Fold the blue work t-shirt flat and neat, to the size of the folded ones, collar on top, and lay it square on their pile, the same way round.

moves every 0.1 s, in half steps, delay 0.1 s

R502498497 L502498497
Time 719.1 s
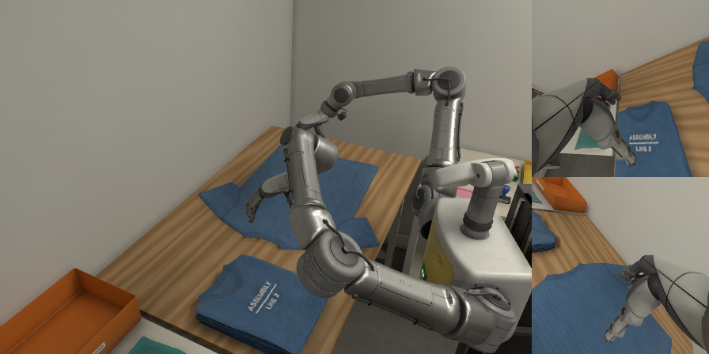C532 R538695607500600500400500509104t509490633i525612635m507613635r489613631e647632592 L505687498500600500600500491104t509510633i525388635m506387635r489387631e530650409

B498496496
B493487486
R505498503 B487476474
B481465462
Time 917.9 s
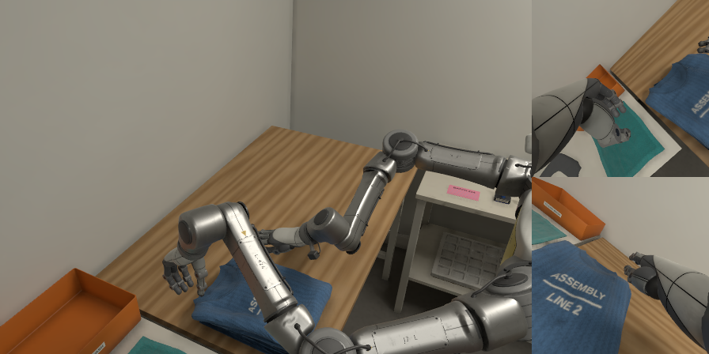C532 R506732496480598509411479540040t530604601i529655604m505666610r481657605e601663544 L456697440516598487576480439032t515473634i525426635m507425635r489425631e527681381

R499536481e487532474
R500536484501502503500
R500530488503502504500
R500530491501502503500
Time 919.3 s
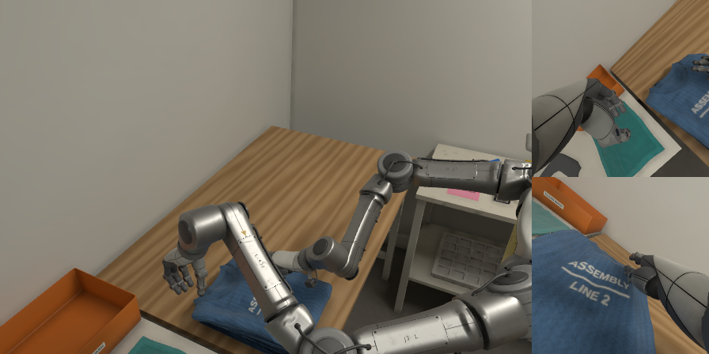C532 R504747491478597512414475544040t530604601i529655604m505666610r481657605e597676535 L456696440516598487577480439032t515473634i525426635m507425635r489425631e528680380

R503508502
R502508501
R502510501
R503510502
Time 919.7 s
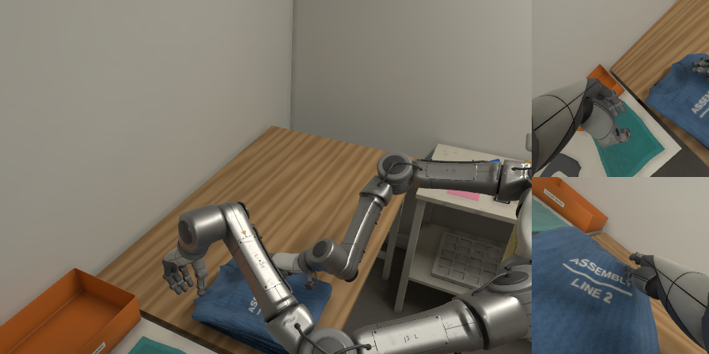C532 R504749491478597512414475543040t530604601i529655604m505666610r481657605e597677535 L456696440516598487577480439032t515473634i525426635m507425635r489425631e527680380

R504510500e497506494
R503508499
R503508499501498503500
R502508501
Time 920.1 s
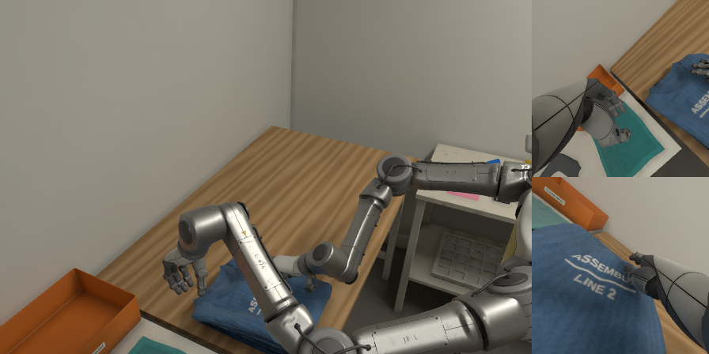C532 R504752491478597512414475544040t530604601i529655604m505666610r481657605e597679535 L456697440516598487576480439032t515473634i525426635m507425635r489425631e527680381

R503510502500500500500
R503510502
R502508501
R502508501
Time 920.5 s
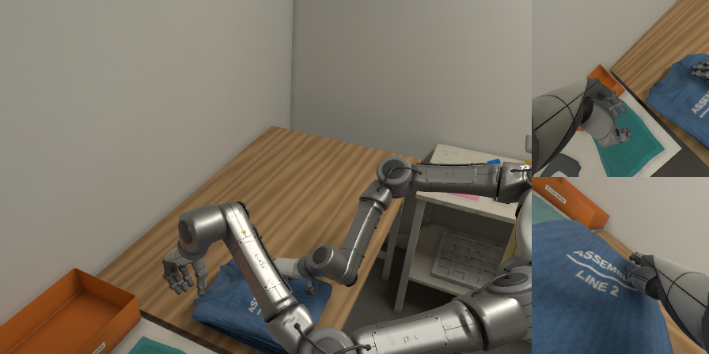C532 R504754491477597512413474543040t530604601i529655604m505666610r481657605e597681534 L456696440516598487577480439032t515473634i525426635m507425635r489425631e527680381

R503510499
R503510499
R503508499
R502508501
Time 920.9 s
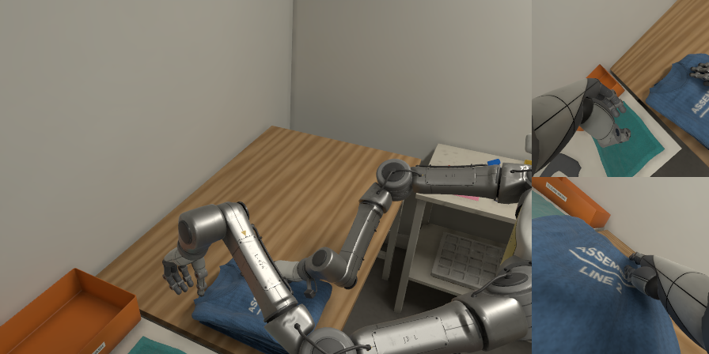C532 R504757491477597512414474543040t530604601i529655604m505666610r481657605e597683534 L456697440516598487577480439032t515473634i525426635m507425635r489425631e527680381

R503508502
R503504502
Rt500500501
hold
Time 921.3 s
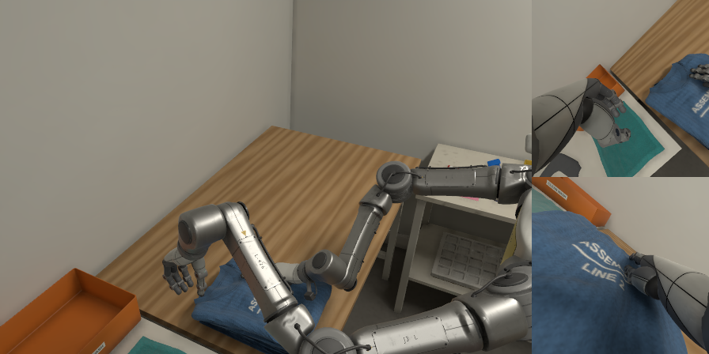C532 R504759491477597512414474543039t531605600i529655604m505666610r481657605e598684533 L456697440516598487577480439032t515473634i525426635m507425635r489425631e527680381

hold
hold
hold
hold
Rt500499501
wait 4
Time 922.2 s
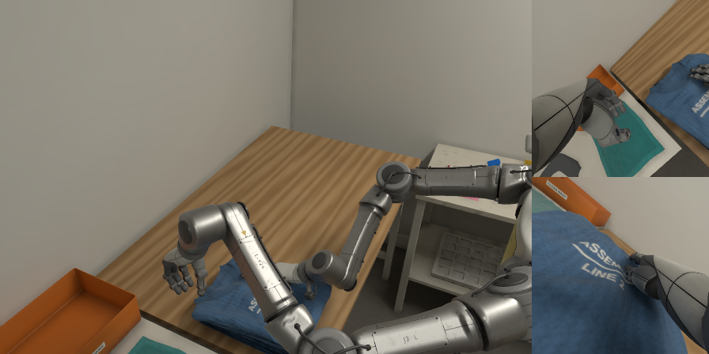C532 R504759491477597512414474543039t530605601i529655604m505666610r481657605e598684533 L456697440516598487576480439032t515473634i525426635m507425635r489425631e527680381

Rt500499501
hold
hold
hold
Rt500499501
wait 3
Rt500499501
hold
R503498502
hold
R504498505
R506498506
R505498507
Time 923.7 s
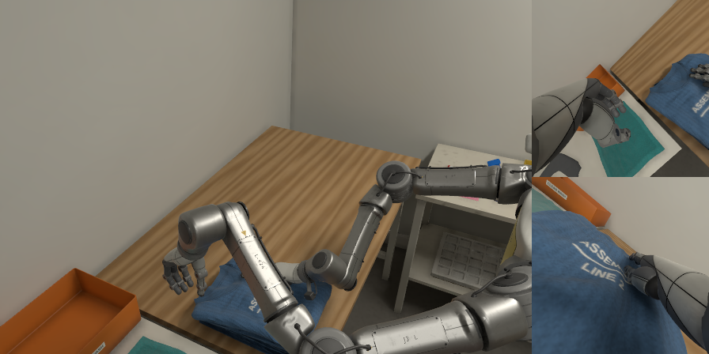C532 R504759492477597512414474543040t530604601i529655604m505666610r481657605e598684534 L456697440516598487576480439032t515473634i525426635m507425635r489425631e527680381

R505498507
R508498507e501496503
R508498507e501496503
R507498508t500500499e503500504
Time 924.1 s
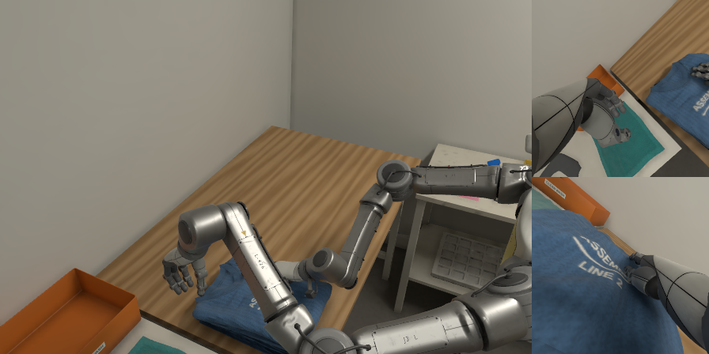C532 R504759493477597512414474543040t530604601i529655604m505666610r481657605e598683535 L456697440516598487576480439032t515473634i525426635m507425635r489425631e527680381

R507498508e503502504
R507498508t500501499e503502504
R505498507t501502498e504502505
R506498506t501503497e500502500
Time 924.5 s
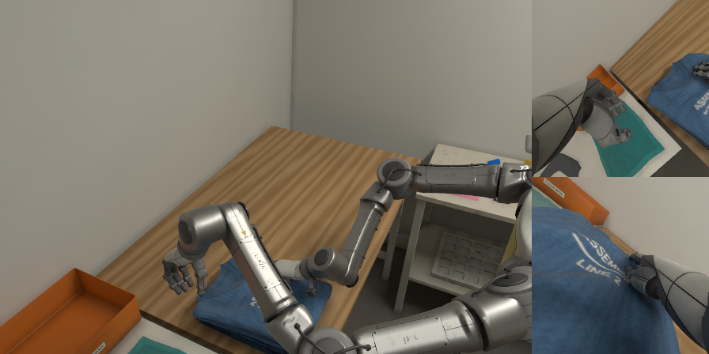C532 R505758495477597512414474543039t531605599i529655604m505666610r481657605e599683537 L456697440516598487577480439032t515473634i525426635m507425635r489425631e527680381

R504498505t500501499
R504498505
R504498505
hold
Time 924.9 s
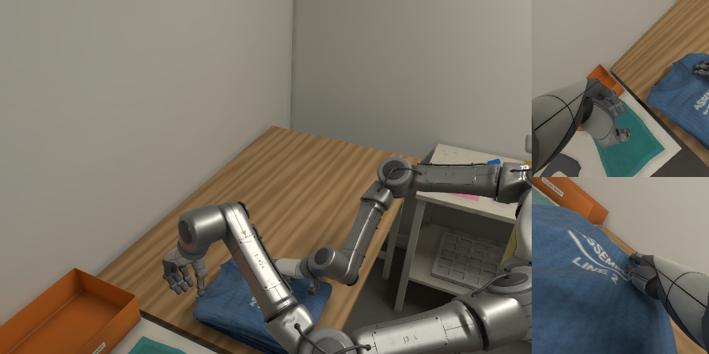C532 R506759496477597512414474543037t531607597i529655604m505666610r481657605e599683538 L456696440516598487576480439032t515473634i525426635m507425635r489425631e527680381

hold
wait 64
R503502502
R503504502499500502500
R504506500
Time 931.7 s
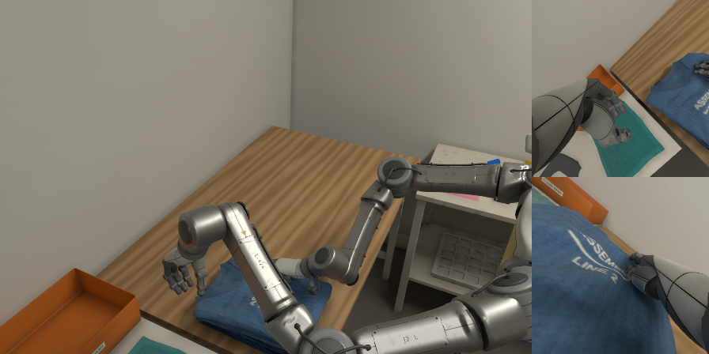C532 R506759496477597512413474543037t531607597i529655604m505666610r481657605e599683538 L456696440516598487577480439032t515473634i525426635m507425635r489425631e527680381

R504508500
R503508499
R502508501
R503510502
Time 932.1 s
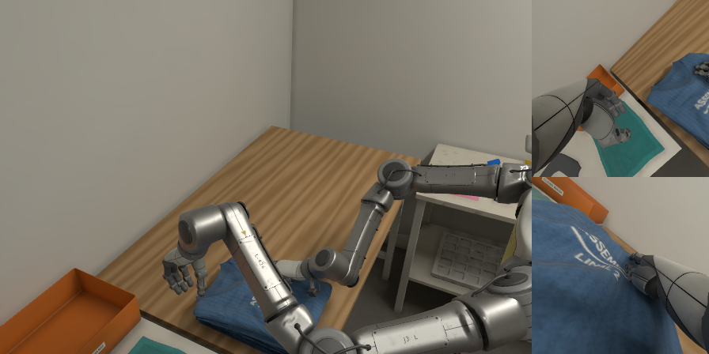C532 R506761496476596512414474543037t531607597i529655604m505666610r481657605e600685538 L456696440516598487577480439032t515473634i525426635m507425635r489425631e527680381

R503510502
R502510501t500499501
R503508499
R504508500m500499501
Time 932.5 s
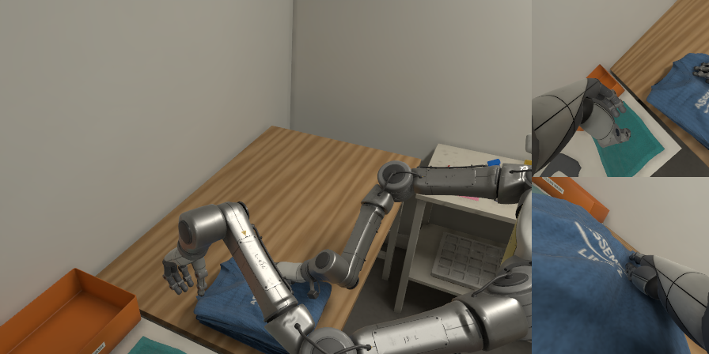C532 R506763496476596512414473543036t532608595i529655604m505666609r481657605e600686538 L456696440516598487577480439032t515473634i525426635m507425635r489425631e527680381

R503508502t500499502
R502498501500500500500i500499501m500499502r500499501
R503496499498500499500
Rt499497504m500498502r500498501
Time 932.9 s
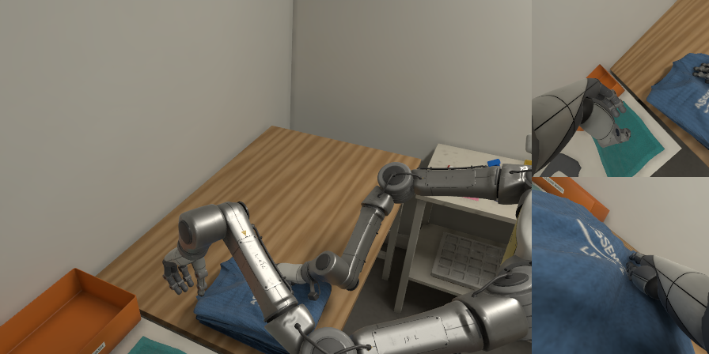C532 R506763496475596512414472543035t532610594i529655604m505667609r481657605e600687537 L456696440516598487577480439032t515473634i525426635m507425635r489425631e527680381

Rm500498502
hold
hold
R503490502499500497500
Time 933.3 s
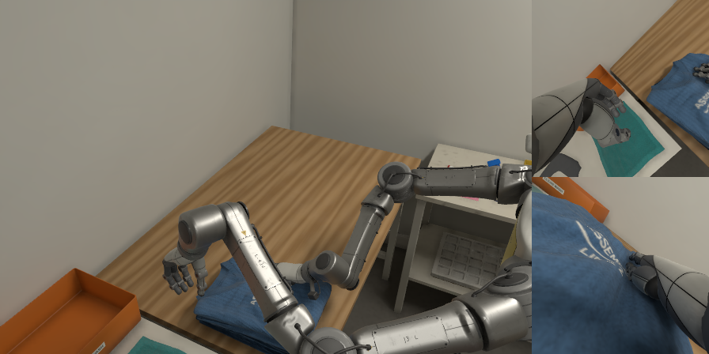C532 R506763496475596512414473543035t532609595i529655604m505666610r481656605e600687538 L456696440516598487576480439032t515473634i525426635m507425635r489425631e527680381

R502480501r500500501
R502470501
R502464501m500500499
R502458501499500497500t500499502m500501499
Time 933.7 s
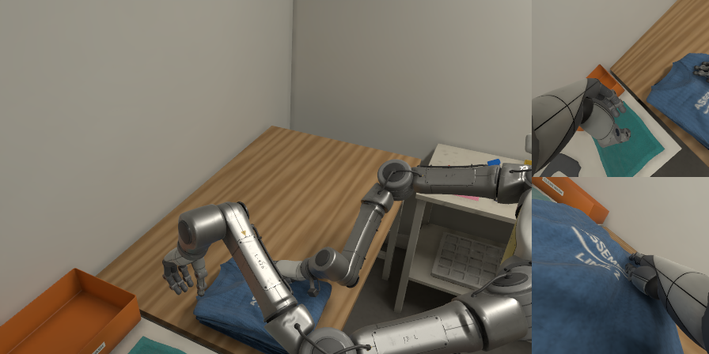C532 R506760496476596511414474543036t531607597i529654605m505665611r481656606e600685539 L456697440516598487576480439032t515473634i525426635m507425635r489425631e527680381

R503456502t499498503r500501499e493468501
R502452501
R502450501501500498500
R503448502499500497500
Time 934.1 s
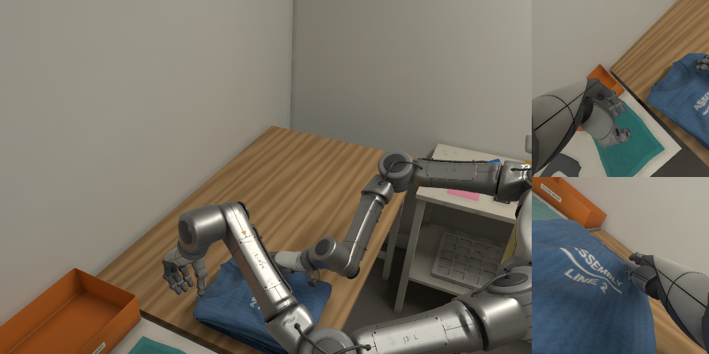C532 R506751496477597511413475543039t531605600i529654605m505666610r481657605e599678540 L456697440516598487576480439032t515473634i525426635m507425635r489425631e527680381

R505448503497500496500
R509450505497500494500e501460507
R510452506496500491500
R511454504496500491500
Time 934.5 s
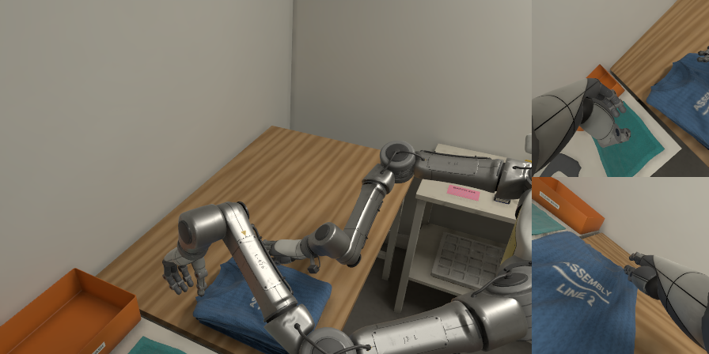C532 R507740497480598510413478543039t530605601i529654605m505666610r481657605e600670543 L456697440516598487576480439032t515473634i525426635m507425635r489425631e527681381

R509456505496500491500
R509464505496500491500
R510472503497500494500
R508482502
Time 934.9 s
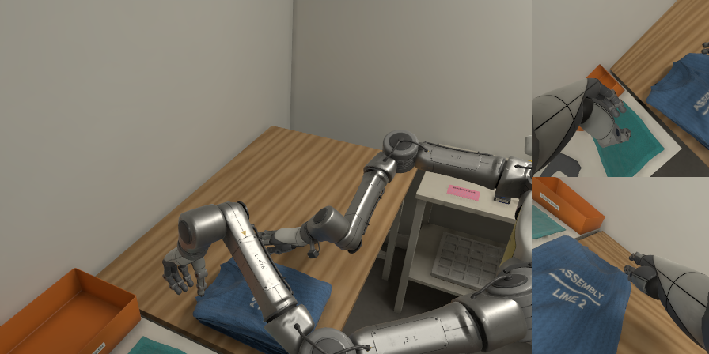C532 R508731497487599506411486544039t530605601i529654605m505666610r481657605e601663544 L456696440516598487576480439032t515473634i525426635m507425635r489425631e527681381

hold
hold
hold
R498506487
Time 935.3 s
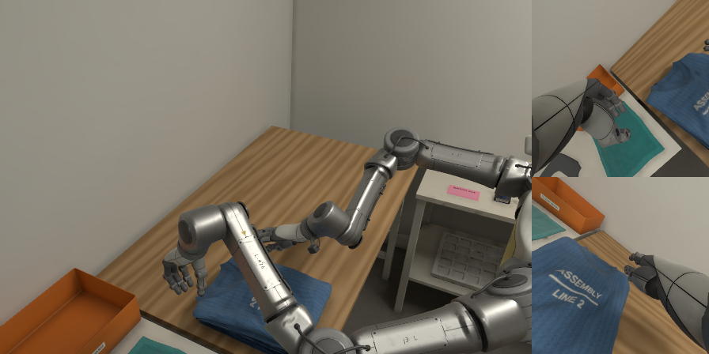C532 R509729498488599506411487544039t530605601i529654605m505666610r481657605e601662545 L456697440516598487577480439032t515473634i525426635m507425635r489425631e527681381

R493516475501500503500
R489522466502502505500
R489524462503500506500
R488526461503500506500
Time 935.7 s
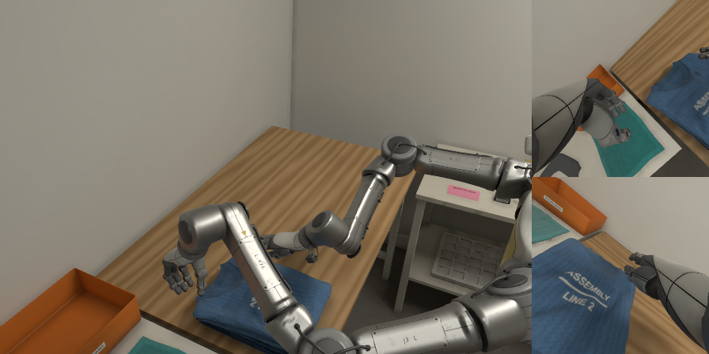C532 R507733492486599507412485544039t530605601i529654605m505666610r481657605e599665541 L456697440516598487577480439032t515473634i525426635m507425635r489425631e527681381

R489530462503500506500e480526454
R488532464503500506500
R490532465502500505500
R492536470502500505500
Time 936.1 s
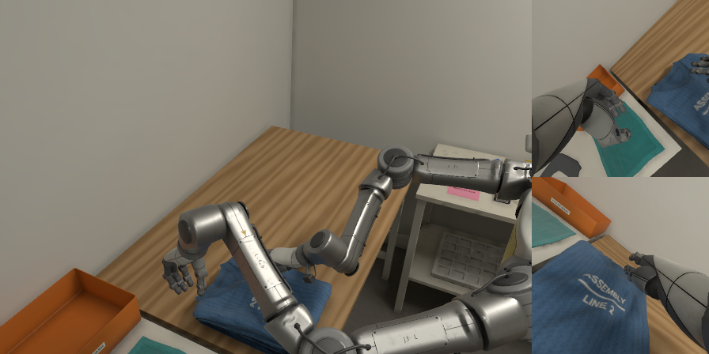C532 R503740484483598509412480544039t530605601i529654605m505666610r481657605e595670532 L456696440516598487577480439032t515473634i525426635m507425635r489425631e527680381

R493534475502500505500
R496532479502500505500
R496530482502500505500
R498528487
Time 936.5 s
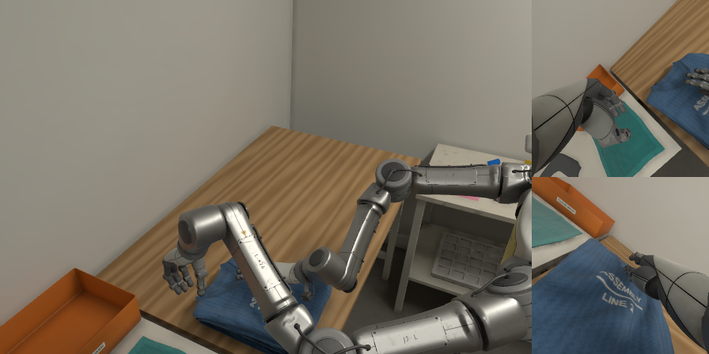C532 R501748478479597511413477544039t530605601i529654605m505666610r481657605e593677525 L456697440516598487577480439032t515473634i525426635m507425635r489425631e527680381

R500526488501500503500e497520480
R501520494e497514485
R502514497501500503500
R501506498
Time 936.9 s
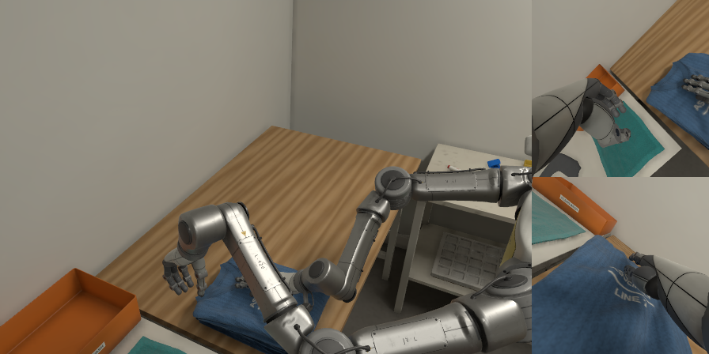C532 R500754476478597511413475543039t530605601i529654605m505666610r481657605e593682522 L456697440516598487576480439032t515473634i525426635m507425635r489425631e527681381

hold
hold
R503498502
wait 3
R504502500
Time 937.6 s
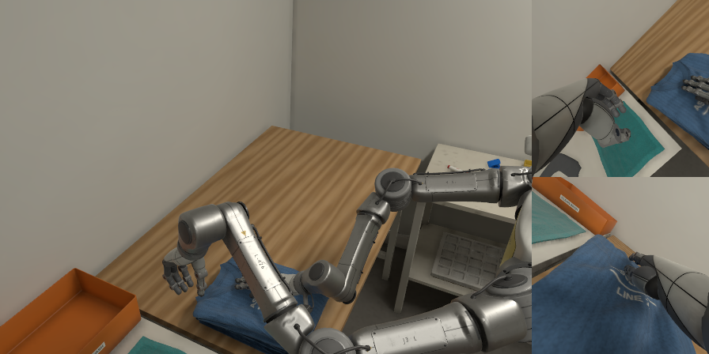C532 R500754476477597511414475543039t530605601i529654605m505666610r481657605e593683521 L456697440516598487577480439032t515473634i525426635m507425635r489425631e527681381

R503506502
R502508501
R503508499
R504510500
